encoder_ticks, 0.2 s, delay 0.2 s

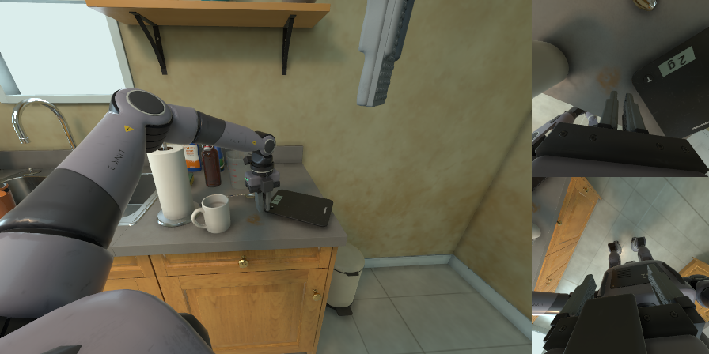R joints 161 -9 -111 56 -15 109 -117, 276 48 1323, 0 0 -100, 0 -100 0, 94. L joints -54 137 30 72 -53 68 73, 520 421 966, 2 1 -100, 90 -44 2, 14. Torso joints 367. Camera 127 61 1324, 68 60 -43, 66 -75 0
3883,1950,780,2683,1877,3283,720,94,1433,3610,2385,2872,1439,2822,2876,14,367

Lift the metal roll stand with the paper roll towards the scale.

3883,1950,780,2684,1876,3283,720,94,1608,3577,2373,2893,1402,2962,2822,28,368
